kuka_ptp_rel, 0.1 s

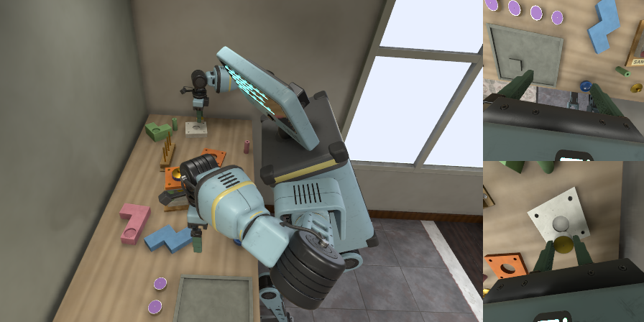R joints 128 73 -95 89 92 -92 17, 503 -501 907, 0 0 -100, 0 -100 0, 36. L joints 15 124 38 126 127 -85 50, 365 296 1058, 0 0 -100, 0 -100 0, 110. Torso joints 357. Base. Camera 275 786 1717, 0 -77 -64, -100 -5 7

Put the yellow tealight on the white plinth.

R: PTP_REL {A1 -0.90, A2 -0.74, A3 -0.23, A4 -0.79, A5 -0.14, A6 1.08, A7 -0.07}
R: GRIP(31.6)
